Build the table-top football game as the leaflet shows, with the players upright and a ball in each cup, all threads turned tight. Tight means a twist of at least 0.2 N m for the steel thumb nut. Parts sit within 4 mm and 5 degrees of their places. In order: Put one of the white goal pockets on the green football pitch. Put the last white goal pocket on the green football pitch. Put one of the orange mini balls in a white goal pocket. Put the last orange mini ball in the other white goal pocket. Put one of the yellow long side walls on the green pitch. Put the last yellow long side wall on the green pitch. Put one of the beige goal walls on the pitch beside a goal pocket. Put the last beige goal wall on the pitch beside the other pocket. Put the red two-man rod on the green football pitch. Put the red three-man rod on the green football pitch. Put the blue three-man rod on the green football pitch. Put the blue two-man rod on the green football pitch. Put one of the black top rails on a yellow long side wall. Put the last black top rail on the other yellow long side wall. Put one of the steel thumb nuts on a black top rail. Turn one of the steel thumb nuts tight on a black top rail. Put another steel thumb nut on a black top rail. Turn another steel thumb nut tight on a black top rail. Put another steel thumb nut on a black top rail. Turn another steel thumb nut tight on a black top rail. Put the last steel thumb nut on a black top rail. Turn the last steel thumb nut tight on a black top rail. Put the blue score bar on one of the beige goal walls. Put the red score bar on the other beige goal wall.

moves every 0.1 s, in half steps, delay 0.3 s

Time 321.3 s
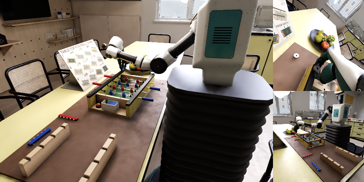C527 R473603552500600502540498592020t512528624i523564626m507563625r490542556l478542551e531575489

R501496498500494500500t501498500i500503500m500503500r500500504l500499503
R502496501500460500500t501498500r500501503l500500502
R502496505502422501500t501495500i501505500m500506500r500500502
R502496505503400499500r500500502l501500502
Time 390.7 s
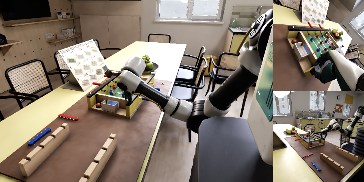C527 R488603438500600500486500599016t510531624i525560625m505563625r490540559l478540553e556589380

R505494498501514498500
Rr500501499l500500499
hold
hold
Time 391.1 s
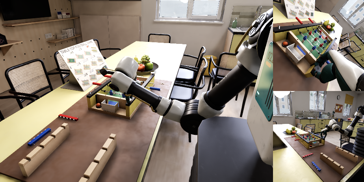C527 R487603438500600500513500599015t514532624i525559624m505564625r490541557l478542551e549587377

Rt505522492i497492497m500487495
Rt502507498i499498499m500496499
Rt500499500i500501500m500501500
Rt500497500i501503500m499503500
Rt500494500i500505500m500505500r500500501l500500501
Rt501493500i500508500m500506500r500500503l500499503
Rt501495500i499507501m501502500r500499504l501497504
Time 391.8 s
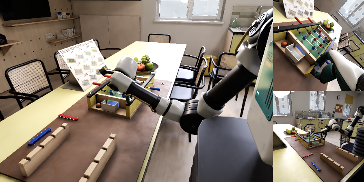C527 R488603438500600500514500599018t514530624i525561625m506565626r490542556l478542551e549587377

Rt501498500i499504501r500498507l501499504
R499498497500494500500t500501500r500500504
R502496497500474500500r500500504l500500502
R502496497500450500500t500501500l500500502
